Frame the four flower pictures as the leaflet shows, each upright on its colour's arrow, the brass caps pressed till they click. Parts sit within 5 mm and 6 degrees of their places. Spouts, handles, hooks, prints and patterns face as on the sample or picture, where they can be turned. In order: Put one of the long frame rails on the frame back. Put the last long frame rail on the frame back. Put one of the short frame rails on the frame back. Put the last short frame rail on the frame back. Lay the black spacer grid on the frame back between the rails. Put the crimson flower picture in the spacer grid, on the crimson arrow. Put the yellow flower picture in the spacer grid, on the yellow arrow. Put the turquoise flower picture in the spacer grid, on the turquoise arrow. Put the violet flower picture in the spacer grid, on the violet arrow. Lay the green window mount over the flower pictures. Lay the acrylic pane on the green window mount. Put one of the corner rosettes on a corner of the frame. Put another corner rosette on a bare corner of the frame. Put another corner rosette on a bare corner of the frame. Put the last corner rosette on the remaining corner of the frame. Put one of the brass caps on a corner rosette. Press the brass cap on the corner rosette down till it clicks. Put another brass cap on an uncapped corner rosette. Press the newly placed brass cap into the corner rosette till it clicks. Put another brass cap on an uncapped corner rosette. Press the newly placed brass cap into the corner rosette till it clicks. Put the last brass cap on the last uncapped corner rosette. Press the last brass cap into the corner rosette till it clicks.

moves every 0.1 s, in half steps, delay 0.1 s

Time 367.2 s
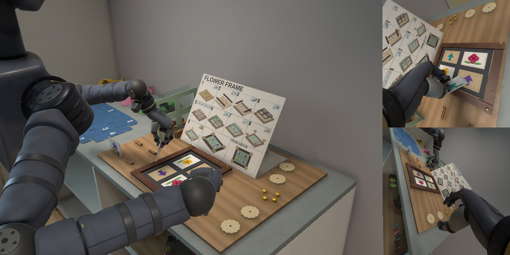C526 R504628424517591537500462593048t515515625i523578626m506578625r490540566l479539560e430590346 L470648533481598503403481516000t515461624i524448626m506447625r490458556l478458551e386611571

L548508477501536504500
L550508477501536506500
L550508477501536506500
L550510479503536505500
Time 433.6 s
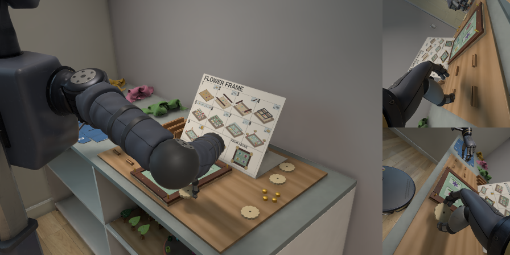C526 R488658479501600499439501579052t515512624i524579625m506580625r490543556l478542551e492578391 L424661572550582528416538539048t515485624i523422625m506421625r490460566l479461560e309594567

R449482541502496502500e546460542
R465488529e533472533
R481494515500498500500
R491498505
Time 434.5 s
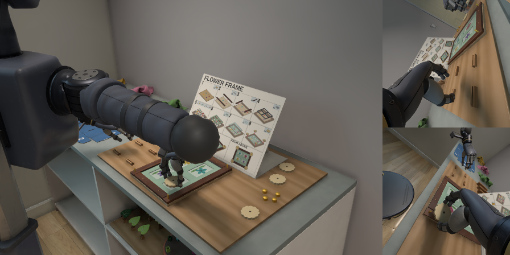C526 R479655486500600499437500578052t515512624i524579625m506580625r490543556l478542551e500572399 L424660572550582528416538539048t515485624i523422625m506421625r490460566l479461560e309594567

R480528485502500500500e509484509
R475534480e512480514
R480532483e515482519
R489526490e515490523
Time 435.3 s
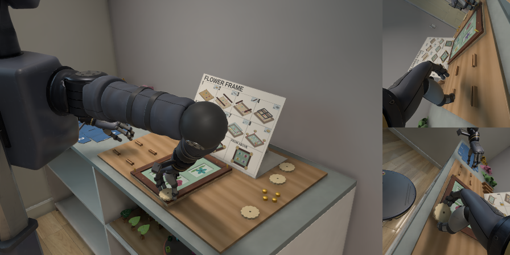C526 R475665482500600500437500578052t515512624i524580625m506580625r490543556l478542551e505567405 L424660572550582528416538539048t515485624i523422625m506421625r490460566l479461560e309594567

hold
R500500500
hold
hold
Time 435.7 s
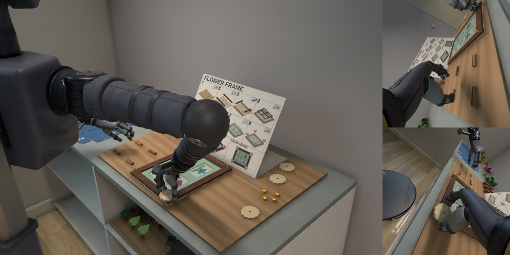C526 R475666482500600500437500578052t515512624i524579625m506580625r490543556l478542551e506567406 L424660572550582528416538539048t515485624i523422625m506421625r490460566l479461560e309594567

R500504500
R500510500
R500512500e513498518
R500512500t501509499i499494499m500497500e513496520
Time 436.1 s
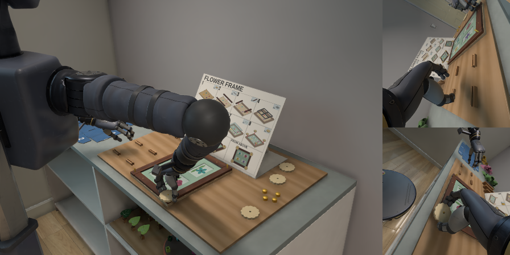C526 R475667482500600500437500578052t515512624i524580625m506580625r490543556l478542551e507567408 L424660572550582528416538539048t515485624i523422625m506421625r490460566l479461560e309594567

Rt500503500i500498500m500499500
R500502500t500499500i500501500m500501500
Rt500498500i500503500m500503500
Rt500497500i500504500m500504500
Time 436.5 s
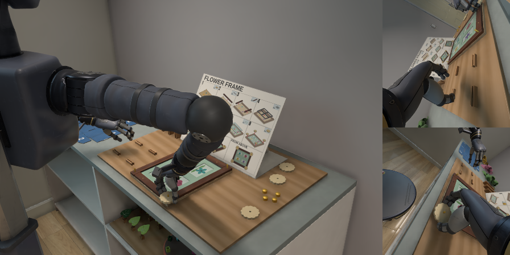C526 R475668482499600500437499578055t515510624i524580625m506580625r490543556l478542551e508566409 L424660572550582528416538539048t515485624i523422625m506421625r490460566l479461560e309594567

Rt500496500i500505500m500505500
R500502500i500507500m500507500r500498503l500498503
Ri500507500m500507500r500496505l500499503
Ri500506500m500506501r500499505l501498505
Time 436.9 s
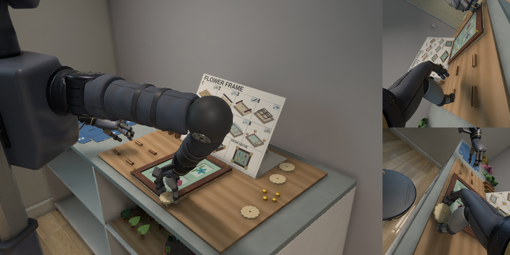C526 R475668482499600500437499578066t515506624i524587625m506587625r490541559l478541553e508567409 L424660572550582528416538539048t515485624i523422625m506421625r490460566l479461560e309594567

Rr500500503l501499503
R500500500r500500502
R500492500i500498500r500500502l500500502
R504480501i500497500r500500502
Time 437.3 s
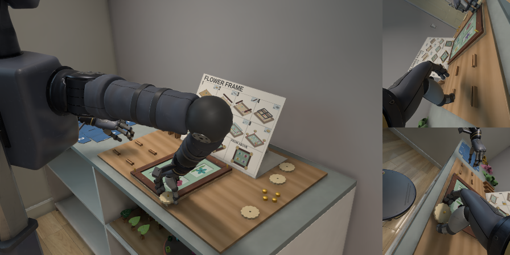C526 R475667482499600500437499578069t515506624i524590625m506590626r490541562l478540556e507566409 L424661572550582528416538539048t515485624i523422625m506421625r490460566l479461560e309594567

R518468499500506500500m500499500r500500502l500500502e486484476 Le500500500
R539464498500512500500m500497500r500500502
R570476495500518500500r500500502l501500501
R596490493500522500500l501500501
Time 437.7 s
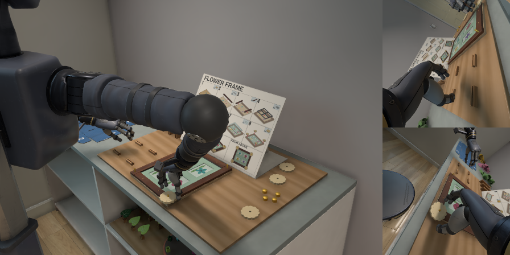C526 R483661482500600500443499582067t515506624i524588625m506588626r490541565l478540558e503564402 L424660572550582528416538539048t515485624i523422625m506421625r490460566l479461560e309594567

R609500490500522500500
R609504490500520500500l500499501
R607506490500520500500
R607504490500520500500
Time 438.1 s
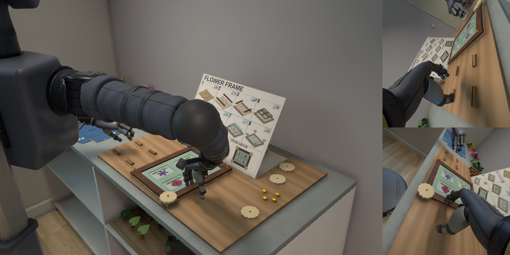C526 R503662480499600501455499589067t515506624i524588625m506588626r490541566l479539559e501566399 L424660572550582528416538539048t515485624i523422625m506421625r490460566l479461560e309594567

R607504490500520498500e503518507
R607504490498520498500e508516511
R604504492498520498500
R601506499500520500500
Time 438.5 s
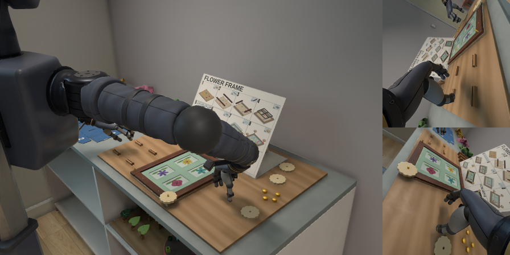C526 R529662478500600500471500596067t515506624i524588625m506588626r490541566l479539560e503569402 L424660572550582528416538539048t515485624i523422625m506421625r490460566l479461560e309595567

R594506510500520500500
R588506522500520498500
R580506533498520498500
R573506542498522498500
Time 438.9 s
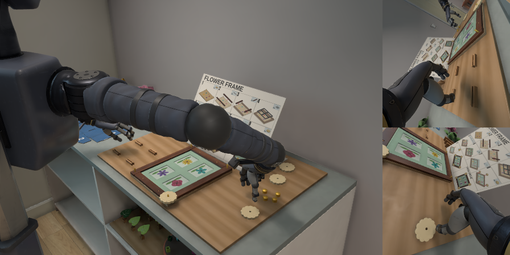C526 R548664482500600501485499599067t515506624i524588625m506588626r490541566l479539560e509570413 L424660572550582528416538539048t515485624i523422625m506421625r490460566l479461560e309595567

R564506554500522498500
R559506564500522498500
R554508571500522500500
R552508573500522500500e519516574 Le500500498
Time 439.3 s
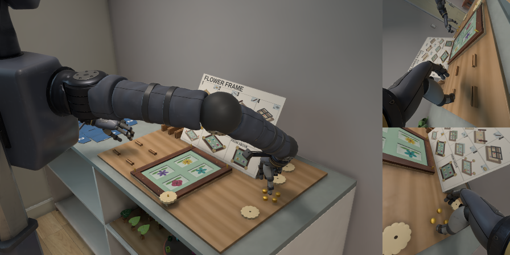C526 R561665494500600500501500600067t515506624i524588625m506588626r490541566l479539560e516570429 L424660572550582528416538539048t515485624i523422625m506421625r490460566l479461560e309595567

R548508570500522498500e512526565
R545510564498522498500e507534558
R534504552500516498500
R522502530500510498500
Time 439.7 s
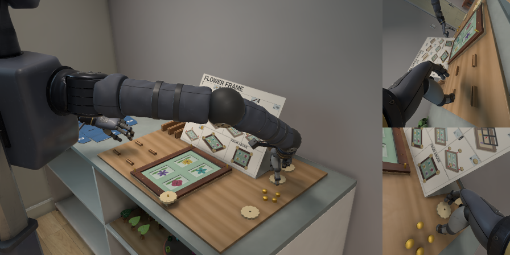C526 R569667507500600500515500599067t515506624i524588625m506588626r490541566l479539560e518575442 L424661572550582528416538539048t515485624i523422625m506421625r490460566l479461560e309595567

R510498514
hold
R500500500
hold
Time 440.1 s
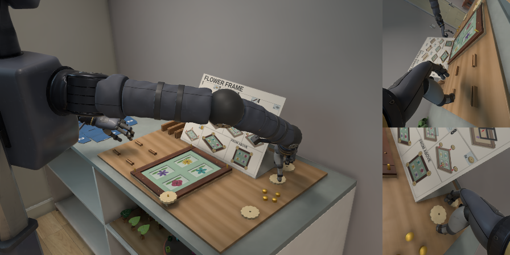C526 R571667510501600500518500598067t515506624i524588625m506588626r490541566l479539560e518576444 L424660572550582528416538539048t515485624i523422625m506421625r490460566l479461560e309594567

R500500500
R500502500
R498512498500498502500
R496524499
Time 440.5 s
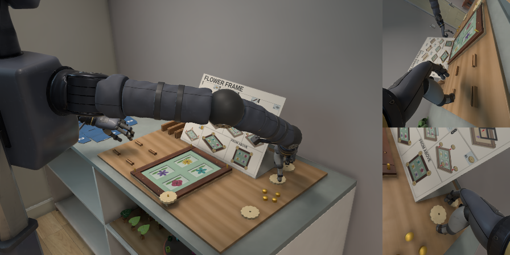C526 R571667510501600500517500598067t515506624i524588625m506588626r490541566l479539560e518577444 L424660572550582528416538539048t515485624i523422625m506421625r490460566l479461560e309594567

R498528500e497526508
R498524500
R498516498
R500508500
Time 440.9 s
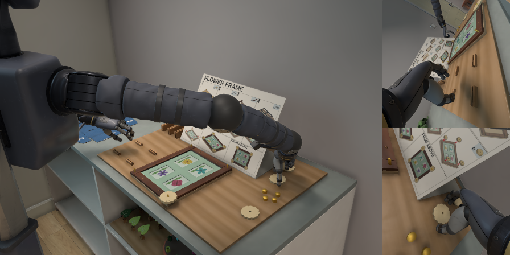C526 R571673509500600500517500599067t515506624i524588625m506588626r490541566l479539560e518581446 L424661572550582528416538539048t515485624i523422625m506421625r490460566l479461560e309594567

hold
hold
R500504500
Rt500505500i500494500m500495500
hold
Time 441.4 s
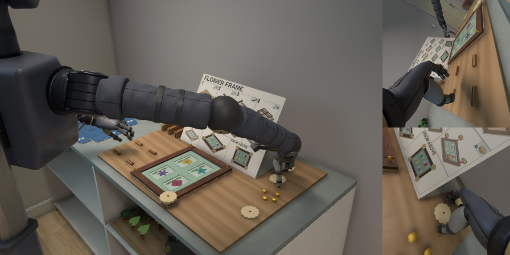C526 R571673510500600501517499599066t515506624i524587625m506587625r490541566l479539560e518581446 L424660572550582528416538539048t515485624i523422625m506421625r490460566l479461560e309594567

Rt500505500i500495500
Rt500505500i500495500m500495500
Ri500495500m500495500
Rt500505500i500499500m500495500
Rt501500500i500501500m500495500
